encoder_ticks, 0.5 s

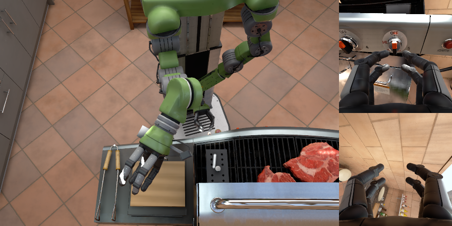R joints 5 71 54 29 -4 -106 50, 688 -412 1591, 66 -68 -31, 22 -22 95, 49, tips 19 -33 146, 18 33 147, -18 32 146, -18 -33 146. L joints -100 -18 44 16 56 115 10, 293 -50 794, 100 -6 0, -6 -100 0, 28, tips 18 22 147, 18 -22 147, -18 -22 147, -18 22 147. Torso joints 754. Base. Camera 868 -336 2318, -42 7 -90, 25 97 -4
2109,2855,2667,2377,1998,837,2618,49,19,-33,146,18,33,147,-18,32,146,-18,-33,146,915,1847,2548,2230,2689,3358,2159,28,18,22,147,18,-22,147,-18,-22,147,-18,22,147,754,0,0,2048

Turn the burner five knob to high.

2109,2862,2663,2373,1998,838,2618,49,19,-33,147,18,33,146,-18,33,146,-18,-33,146,1013,1922,2448,2211,2561,3360,2233,28,18,22,147,18,-22,147,-18,-22,147,-18,22,147,752,0,0,2048
